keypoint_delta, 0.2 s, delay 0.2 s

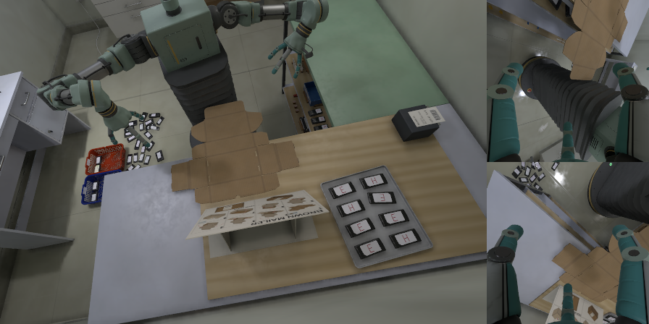R -535 720 488, 0 100 0, 93 0 36, 142, tips 0 -82 147, 71 41 147, -71 41 147. L 66 746 797, -56 78 -30, -35 -54 -76, 142, tips 0 82 147, 71 -41 147, -71 -41 147. Base. Camera 1785, -12 90 42, 99 13 0

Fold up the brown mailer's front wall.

R500500500 L467557401472472518455477522 B500500500
